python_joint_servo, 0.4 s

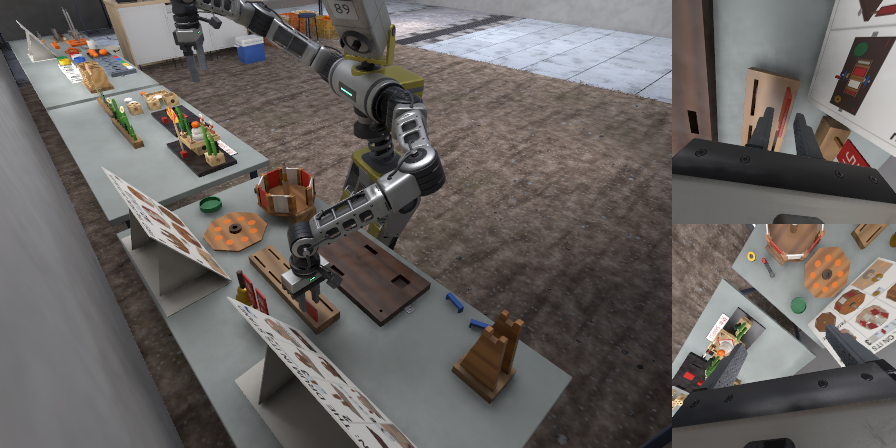R joints 127 26 -104 57 117 -110 52, 510 -210 472, 0 0 -100, 34 94 0, 110. L joints 91 67 -116 80 95 -66 -63, 445 452 79, 0 0 -100, 97 25 0, 29. Torso joints 437. Base. Camera 623 1008 800, -32 -70 -63, -90 43 -1
right.servo_j([2.218, 0.455, -1.821, 0.998, 2.042, -1.921, 0.905])
right.gripper.move(0.110)
left.servo_j([1.592, 1.166, -2.023, 1.401, 1.660, -1.149, -1.101])
left.gripper.move(0.029)
torso.move(0.437)
base.move(0.000, 0.000, 0.000)

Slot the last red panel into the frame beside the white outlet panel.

left.servo_j([1.563, 1.155, -2.023, 1.384, 1.660, -1.122, -1.104])
